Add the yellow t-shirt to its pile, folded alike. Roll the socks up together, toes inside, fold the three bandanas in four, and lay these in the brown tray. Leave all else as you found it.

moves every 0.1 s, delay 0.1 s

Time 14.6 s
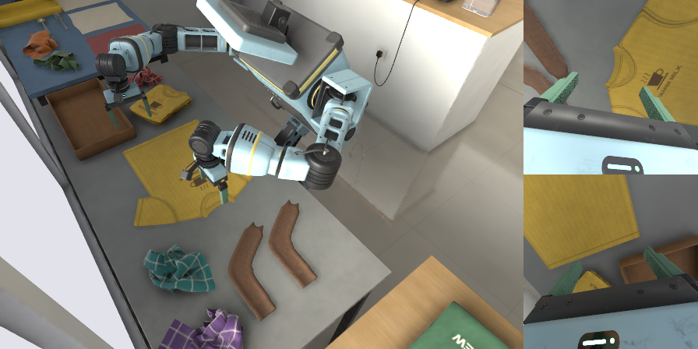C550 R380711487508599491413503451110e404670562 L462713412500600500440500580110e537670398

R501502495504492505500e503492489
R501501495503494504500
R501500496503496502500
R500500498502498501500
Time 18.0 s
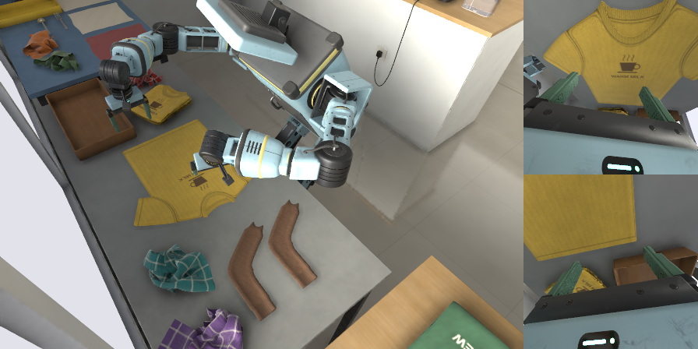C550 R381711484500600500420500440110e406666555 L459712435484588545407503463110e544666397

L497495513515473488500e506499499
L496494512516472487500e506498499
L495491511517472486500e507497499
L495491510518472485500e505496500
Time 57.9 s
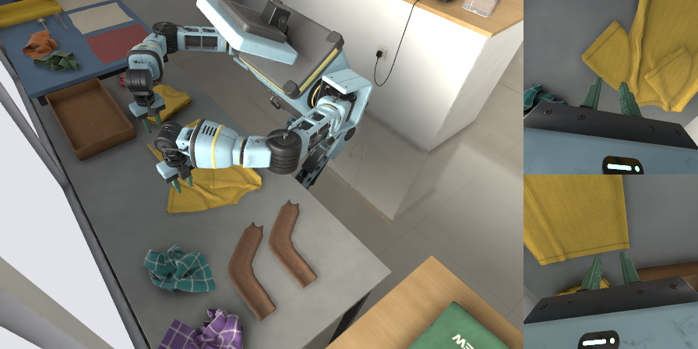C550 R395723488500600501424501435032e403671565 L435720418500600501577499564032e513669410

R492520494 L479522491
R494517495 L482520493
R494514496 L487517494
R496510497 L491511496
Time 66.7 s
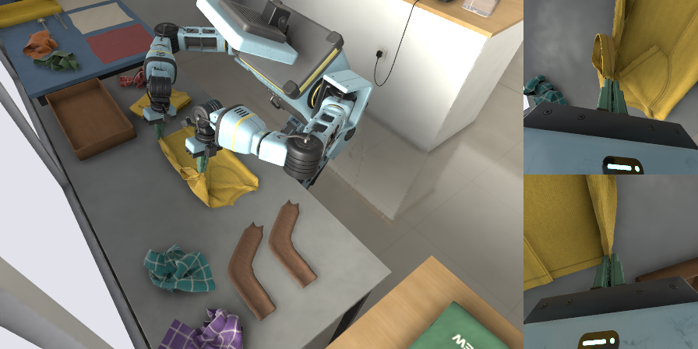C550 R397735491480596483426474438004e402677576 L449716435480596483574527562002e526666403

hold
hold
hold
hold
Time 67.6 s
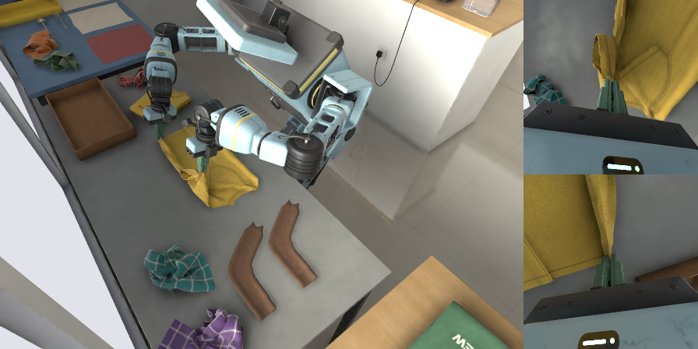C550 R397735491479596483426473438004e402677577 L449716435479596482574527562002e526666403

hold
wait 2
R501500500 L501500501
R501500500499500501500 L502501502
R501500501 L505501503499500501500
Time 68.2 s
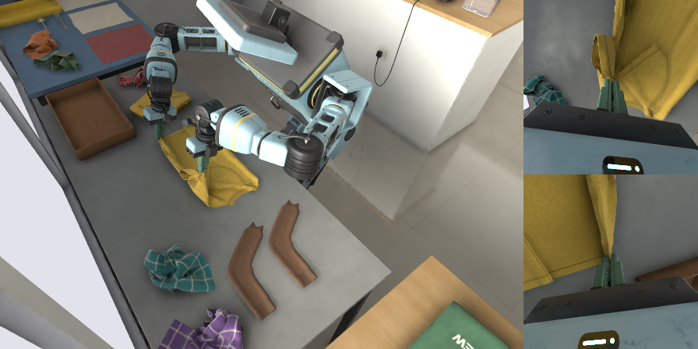C550 R397735491479596483426473438004e402677577 L449716435479596483574527562002e526666403

R502500502499500501500 L507502505
R503500502498500502500e500498506 L509504508499500501500
R503500502497500503500e500498507 L511505509499500501500
R503500503497500503500 L512505509499500502500
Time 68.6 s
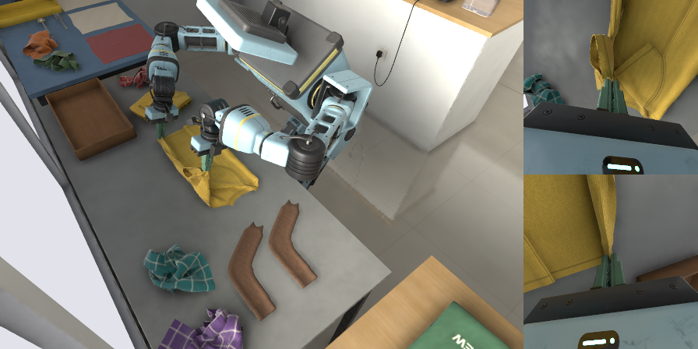C550 R398735492477595480427469439004e402677578 L453718438478596481573529561002e527666403

R503500503498500503500 L512506509499500502500
R502500502498500503500 L511507509499500501500
R503501502497499503500 L511508509498500501500
R503501502497500503500 L510508509
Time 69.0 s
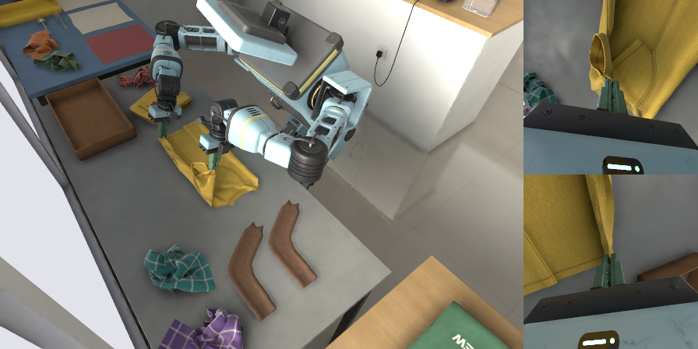C550 R399735493472593477429464440004e402677580 L457720442476595480573532561002e529667402

R503501502497500502500 L510508509499500501500e502498499
R503501502498500502500 L510509508499499501500e502500498
R502502503498500503500 L510509507499500501500e501502499
R502502503498500503500 L509510507e500504499
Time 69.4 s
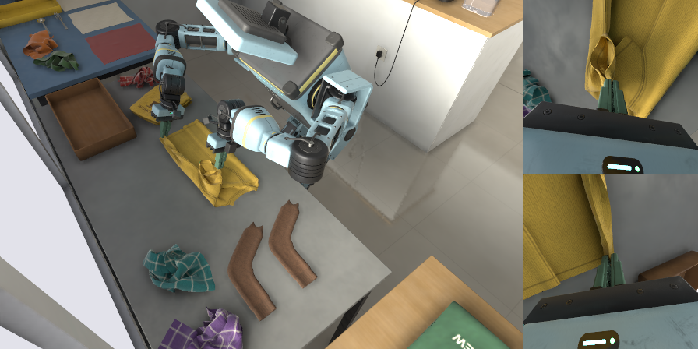C550 R401735494469591473430459441004e402678583 L462724446474594478572534561002e529668402

R503503502498500503500 L509511507
R503503502498500503500 L509512507
R503504502498500502500 L509512507
R502503502498500502500 L508512507
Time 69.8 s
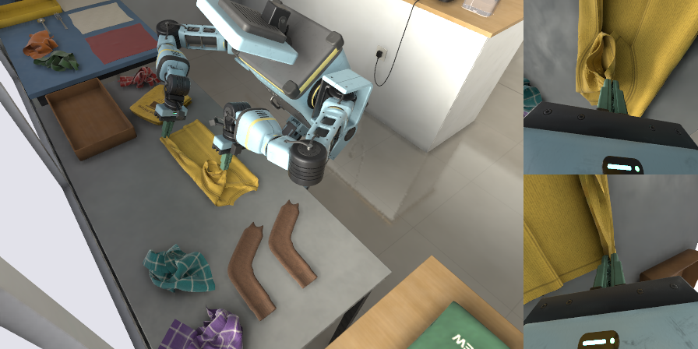C550 R402736495465589471432455443004e402678585 L466729448474594478572534560002e529670401

R502503501498500502500 L507513506
R502503501498500502500 L506512504
R501503501498500502500 L505509504
R501502501 L503506503
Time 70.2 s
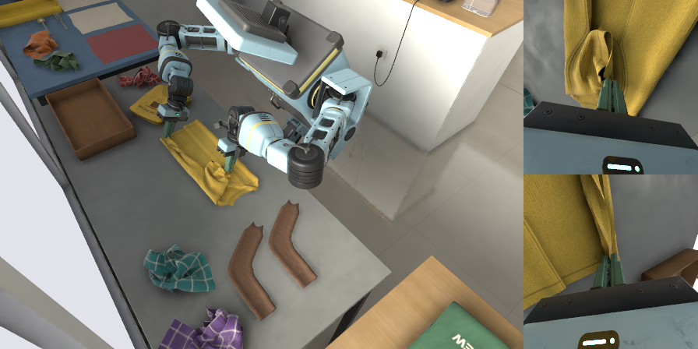C550 R403738495463587468433451444004e402680586 L469734451474594478572534560002e528673401

L502504501
L501502500
R500501500
hold
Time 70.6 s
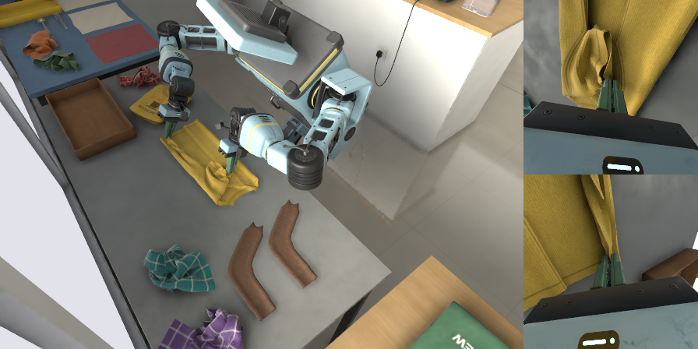C550 R403738495462587468433450444004e402680586 L469735451474594478572534560002e528674401

hold
hold
R500500501501500500514 L501500500500499500516
R501499501502500498500 L501500501501499499500
R502499501503500496500 L502500502503500497500
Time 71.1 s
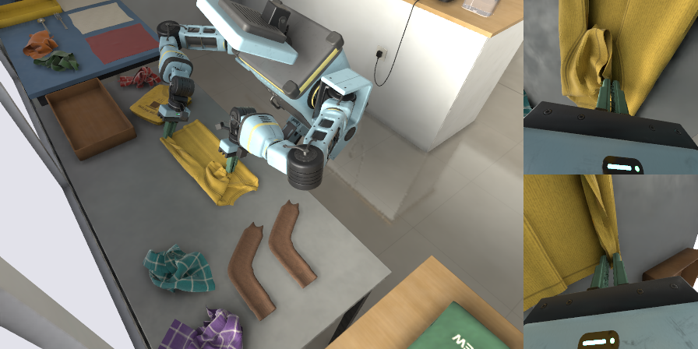C550 R403738496463587469433451444016e402680586 L470735452474594478572534561011e528674401

R503500502505500494500 L504500503505500495500
R505501505507499492500 L507500505506500493500
R508501507509500490500 L509501508506500492500
R511501510509500490500 L511501510506500493500
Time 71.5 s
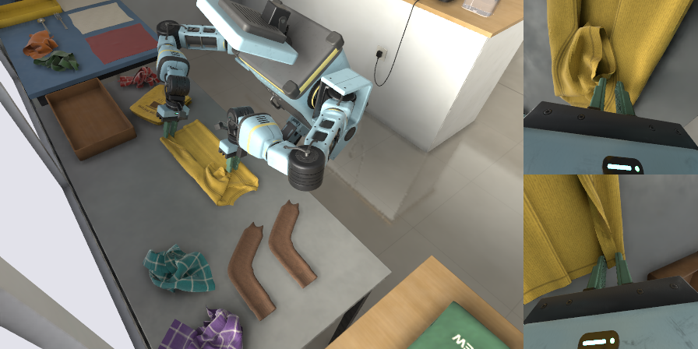C550 R405738497472593476429463440018e402679585 L472735453482597485574523563018e529674401

R513501511508500490500 L512500510506500493500
R514500512507500491500 L512498510506500494500e501498500
R513498512507500492500e500496500 L511497510505500495500
R511496510506500493500e500494499 L509495507503500495500
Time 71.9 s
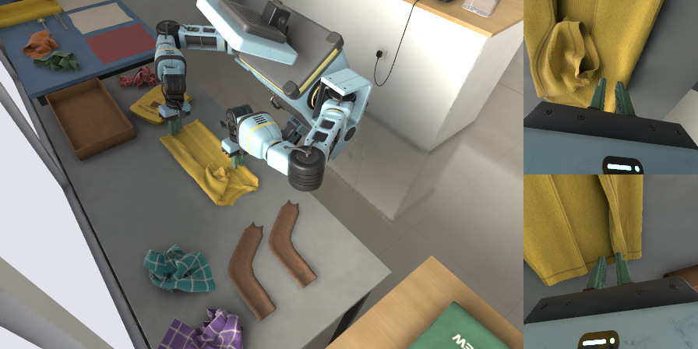C550 R410739502486598488425481436018e402678584 L477735458492599493576511564018e529675401

R508495506505500494500 L506494503503500496500
R506493504504500495500 L503493501503500497500
R504489502503500497500 L501491500
R503488502503500498500 L501490499501500499500
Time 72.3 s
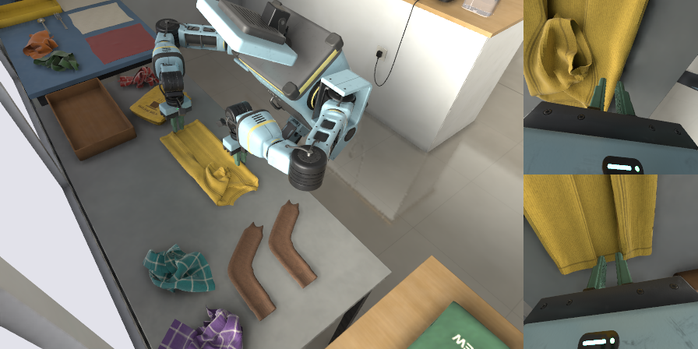C550 R414735505494600494424492435018e402676583 L479732459497600498576504565018e529674400

R503486502503500497500 L501488499501500498500
R503484501502500497500 L501487499
R503485501502500497526 L500488499501500499526
R502486500502500498500 L500488498501500499500
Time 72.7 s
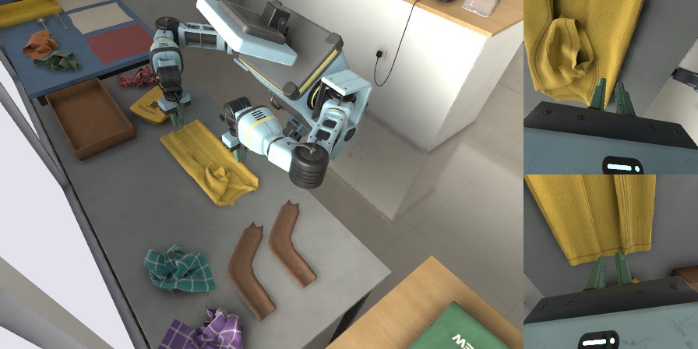C550 R415729505498600498424497435018e402674582 L480727459499600499576502565019e530672400

R502487499 L501488498
R502487498 L500488497
R502488498 L500489497e503492500
R502488498 L499489496e505491499
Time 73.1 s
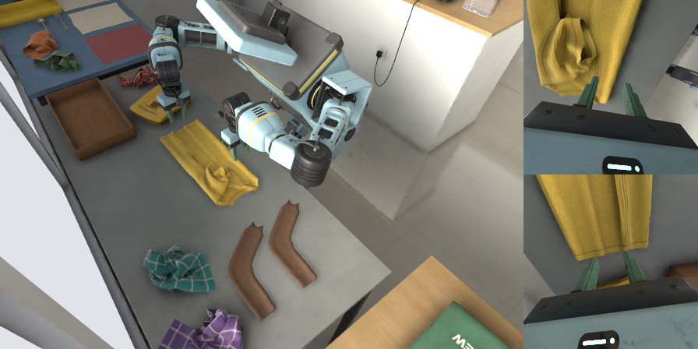C550 R416723505499600499424499435044e402671581 L480722458499600500576501565044e531670400

R502489498 L499489494
R503490498 L499489493
R503487496 L498487493
R504488496 L498489493
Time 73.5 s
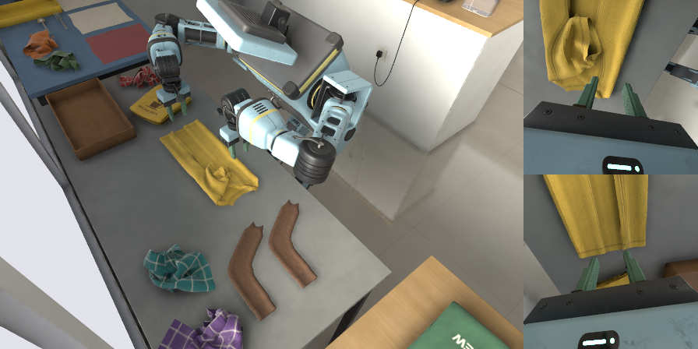C550 R417718504499600499424499435044e403669580 L479717455499600500576501565044e533666400

R503489496 L498489492
R503489496e501492496 L498488491
R504490496e502490494 L498489491
R504492497e501494496 L498491492
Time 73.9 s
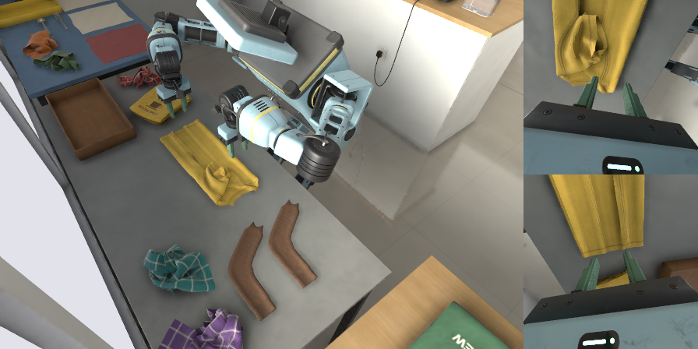C550 R418713502499600499424499435044e403666578 L478712452499600499576501565044e535664400

R503494498e501497495 L498493493
R501494498 L498493495
R501498499
L500499499
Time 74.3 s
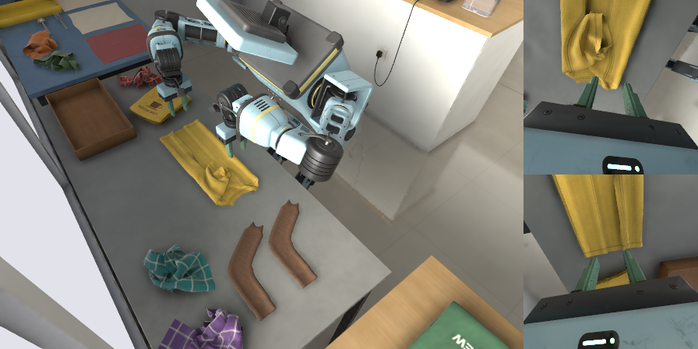C550 R420711501499600499424499435044e404664576 L478709449499600499576501565044e536663400

hold
L500500500
R500500500
R500500500500500500496 L500500500501499500470
R500500500501499500500 L498500500
R500500499501498500500 L497500499500497500500
R499500499500495500500 L495500498500494500500
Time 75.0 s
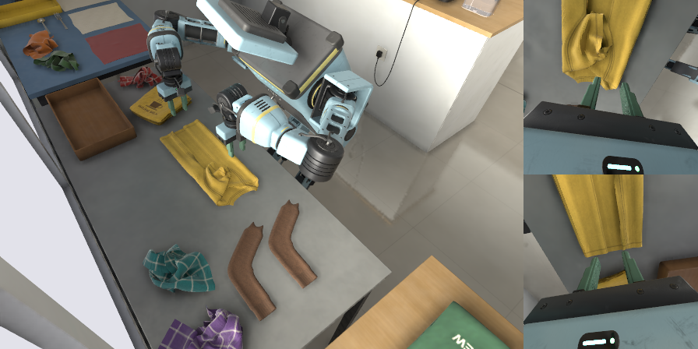C550 R420711501499600500424499435040e404664576 L478709449499600500576500565028e537663400

R498500499500493500500 L492500497500491500500
R498500498500490500500 L490501496500488500500
R498500497500488500500 L488502495500486500500
R498500496500487499500 L487503495500485500500
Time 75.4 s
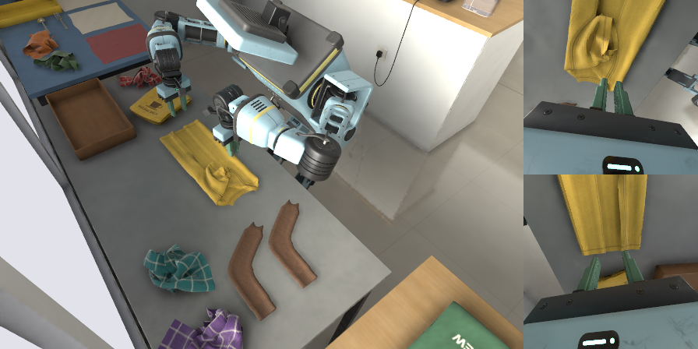C550 R419711500499600500432499427040e403664575 L474709448499600500567500575014e535663400

R497500496501487499500 L487503495500484500500
R497500496501487500500 L488504495500484500500
R497500496500487500500 L489505496500484500500e494498503
R497500496500487500500 L489505496500485500500e493497504
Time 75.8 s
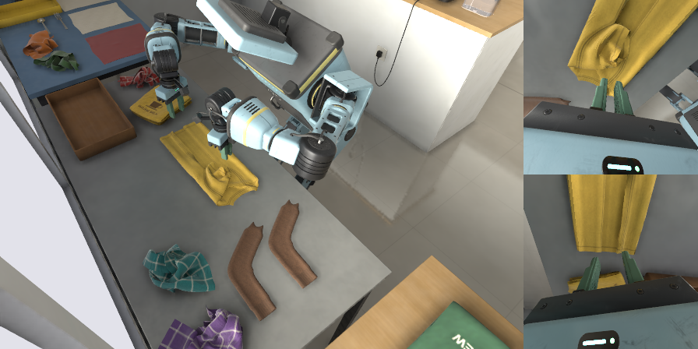C550 R418711499500600500447500415040e403665573 L469710445500600500547500588014e532664401

R497500495500487500500 L489505496500485500500
R497500495500486500500 L489506496500484500500
R496499494500486500500e501497495 L489507496500484500500
R496499494500487500500 L490507496500484500500
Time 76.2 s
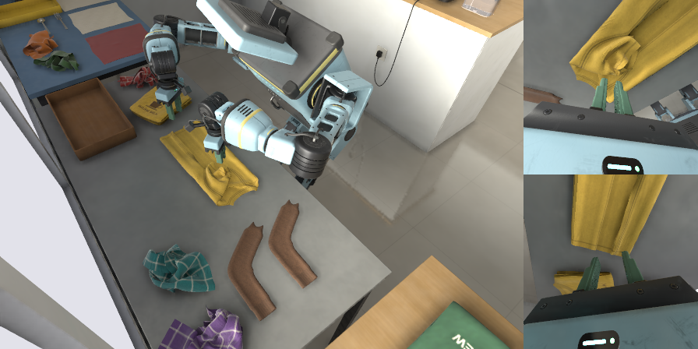C550 R417711497500600500466500406040e403666571 L464713444500600500525500597014e529664402

R497499494500487500500 L491507496500484500500
R497500495500487500500 L491508496500484500500
R496501494501487500500 L491509497500485500500
R496500493501487500500 L492508497500485500500e494500503
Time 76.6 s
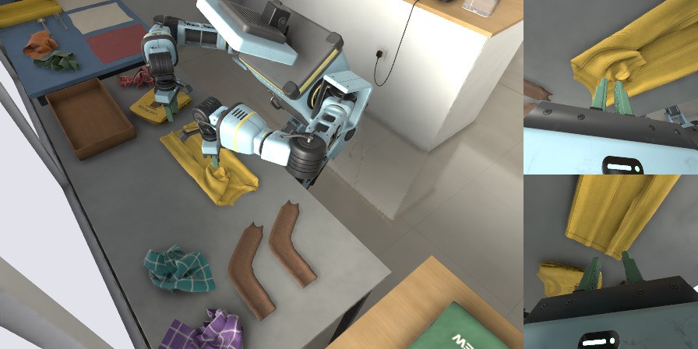C550 R415710494500600500485500401040e404666569 L460716442500600501501499600014e527665403

R497500493500487500500 L493508497500484500500e496500502
R497500494500486500500 L493509497500484500500e496500502
R496500494500486499500 L493511497500484500500e495503502
R496500492500486499500 L492513497499484500500
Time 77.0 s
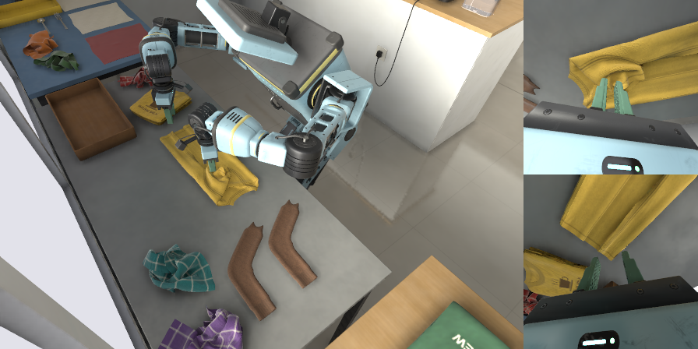C550 R414711491500600500505500400040e404666566 L457720441500600501477499597014e525665404

R496501491500485500500 L493516497500484500500
R496500490500484500500 L493517497500485500500
R496500489500484500500 L494519497500485500500
R496500489500485500500 L495519498500484500500
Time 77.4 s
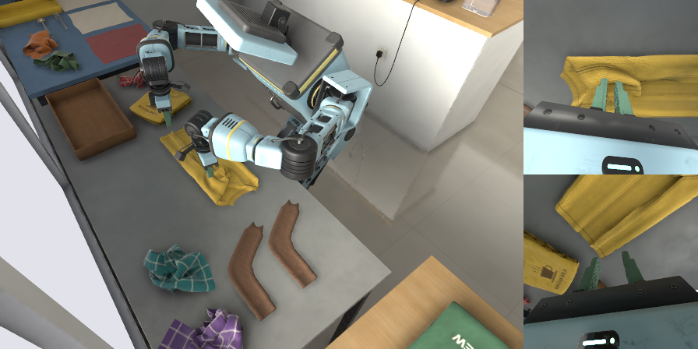C550 R412711488501600500528500404040e404667563 L453726439500600501455500589014e522668405

R497499490500485500500 L497517499500485500500
R498499490500486500500e502498492 L501514502499489500500
R498500491500488500500e502498492 L505511505500493500500
R498501491500490500500e502499493 L510508509
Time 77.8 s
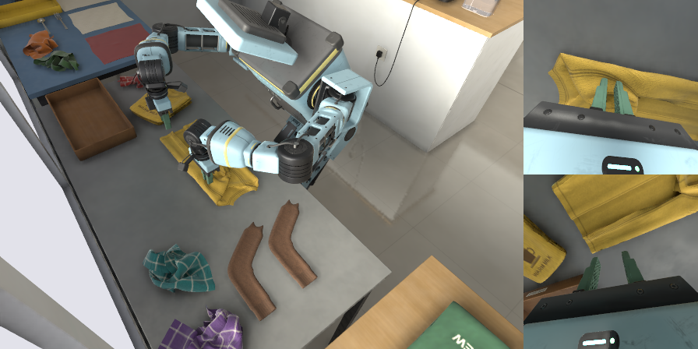C550 R411710483500600500549500413040e405668558 L452734439500600500437500578014e521672405

R498501492500491500500 L514506511
R499499493500494500500 L514502512
R499499494500496500500 L514501512
R499500494500497500500 L513500511
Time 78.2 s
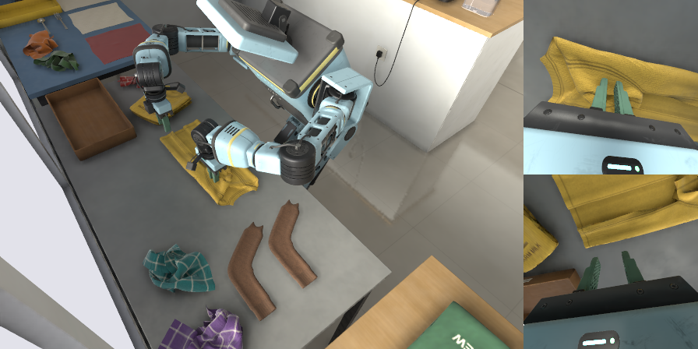C550 R410711480500600500560500420040e406667555 L457736443500600501435500576014e523672404

R499500495500497500500 L512500511
R500500496 L511500509
R500500497500498500500 L509500508
L506500505
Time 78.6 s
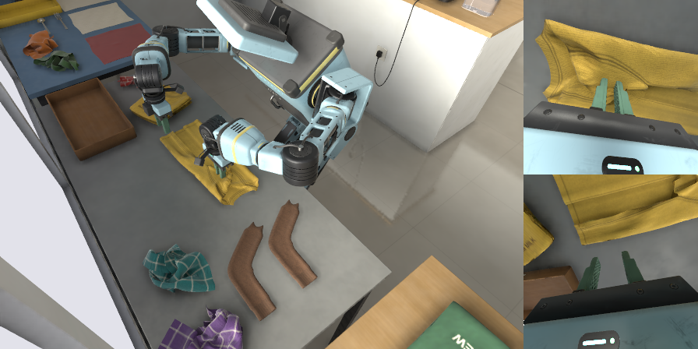C550 R410711477501600500563500422040e407667553 L463737448500600501435500576014e525672403

L504500503
hold
hold
hold
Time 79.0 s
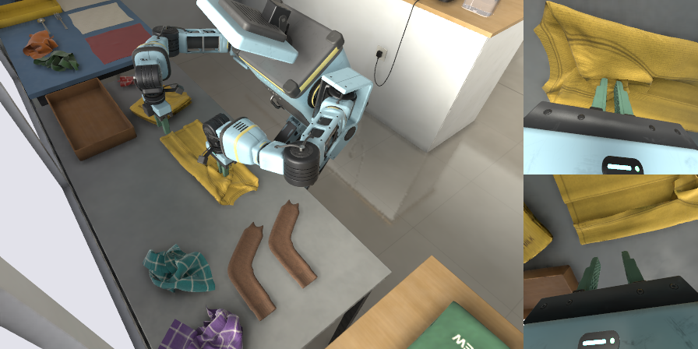C550 R410711477501600501564500423040e407667552 L465736450500600501435500576014e525672403

hold
L501500501
L502500502
L505500504
L507500505499500500500e502496499
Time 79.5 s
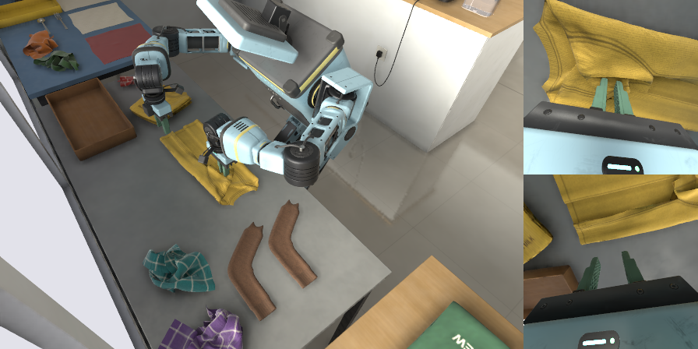C550 R410711477500600501564500423040e407667552 L465736450500600501435500576014e525672403

L509500507e501494500
L510500509
L511500509
L511501508
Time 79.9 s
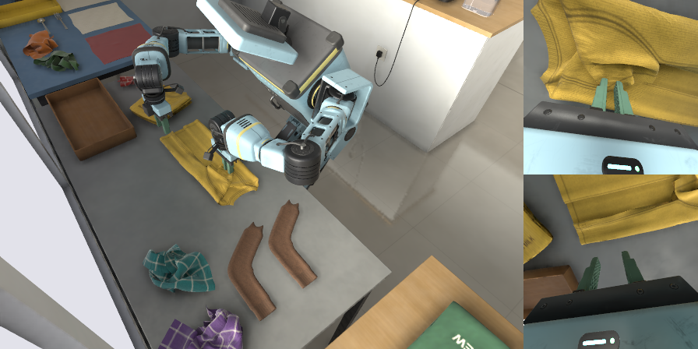C550 R410711477501600500564500423040e407668552 L469737454500600500435500576014e526671403

L512501509
L512500509
L512498509
L512496509
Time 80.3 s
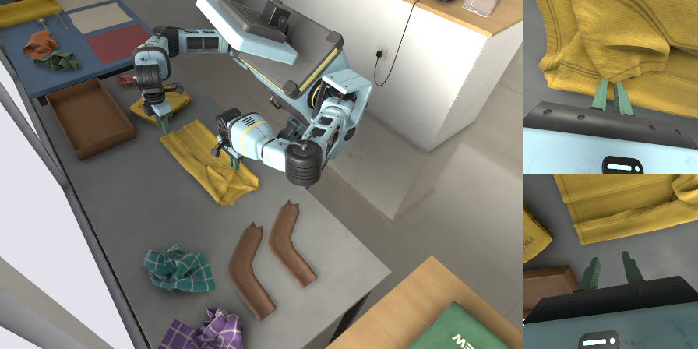C550 R410711477501600500564500423040e407668552 L474737457500600500435500576014e527671402

L511494507
L508492504
L506490502
L505488501
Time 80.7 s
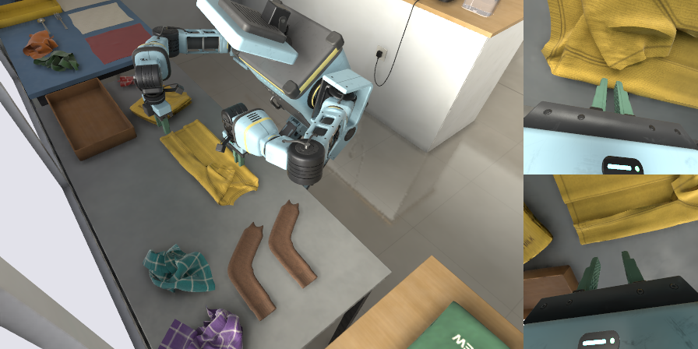C550 R410711477501600500564500423040e407668552 L478734460500600500435500576014e528669402

L505486499
L504484498
L505484498
L505485497500500500524e509489498
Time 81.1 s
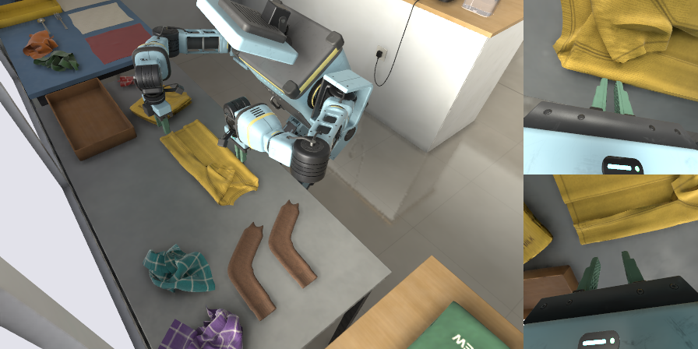C550 R410711477501600500564500423040e407668552 L481727460500600500435500576014e530667401

L504486496
L504487496
L504487495
L505488493
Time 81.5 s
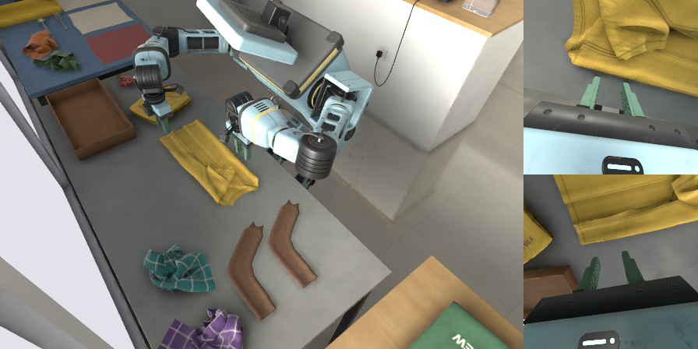C550 R410711477501600500564500423040e407668552 L482721458500600500435500576038e534663401

L504489492
L504489491
L504489490
L503490490
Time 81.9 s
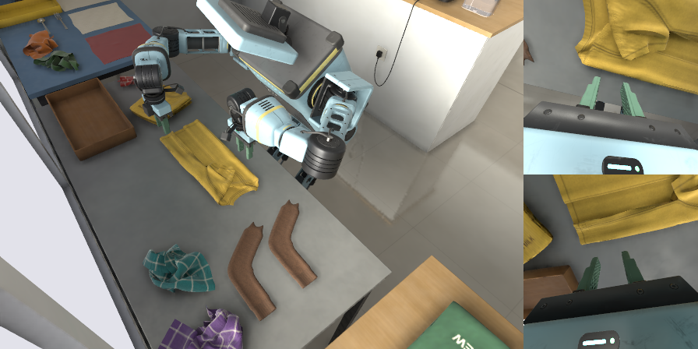C550 R410711477501600500564500423040e407668552 L484716454500600500435500576038e538661400

L503492491
L503494492
L502496494
L500497497
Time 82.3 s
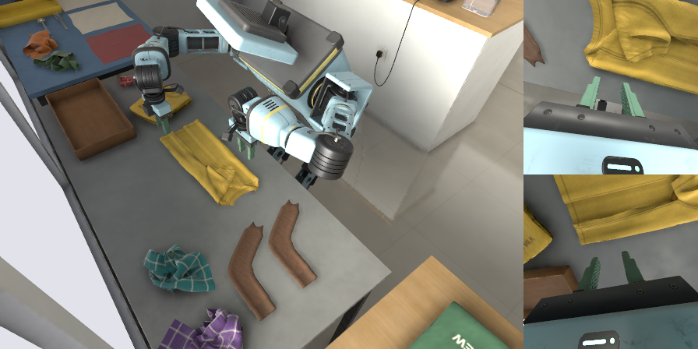C550 R410711477501600500564500423040e407668552 L486713451500600500435500576038e542660399

L500499499
hold
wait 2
B500501500
B500505500
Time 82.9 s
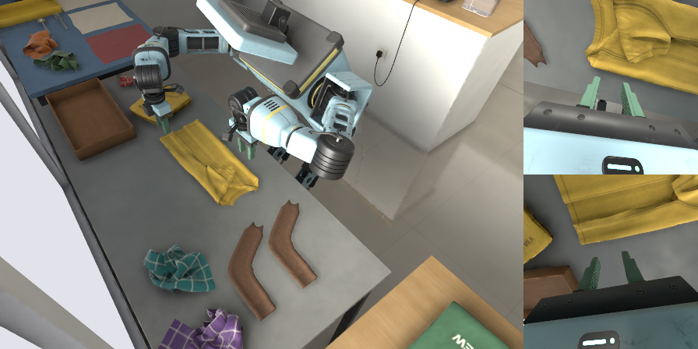C550 R410711477501600500564500423040e407668552 L486713450500600500435500576038e543660399

B499512500
B499520500
B499526500
B499530499
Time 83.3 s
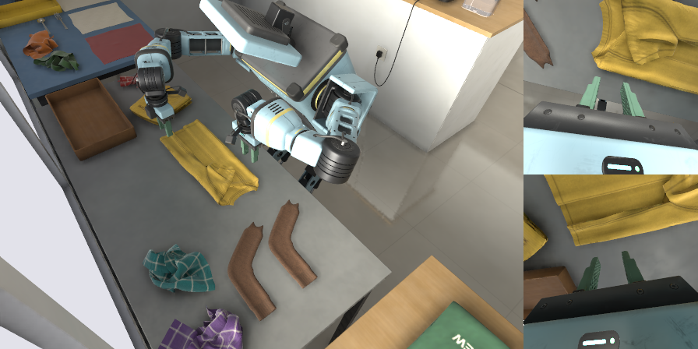C550 R414711473501600500564500423040e410668549 L490713446500600500435501576038e546660395

B498529499
B498525500
B499519500
B500511500
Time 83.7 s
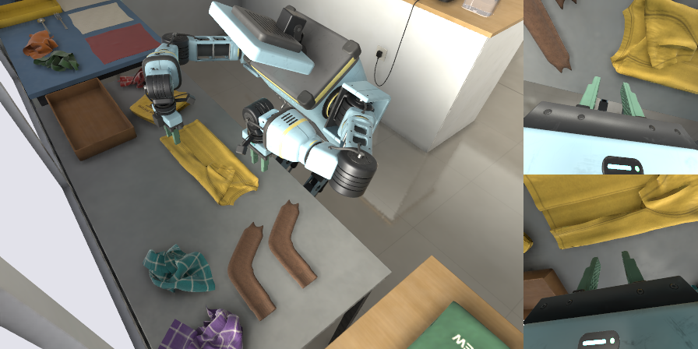C550 R422711463500600501564500423040e418668540 L498713436500600500435500576038e554660386

hold
hold
hold
hold
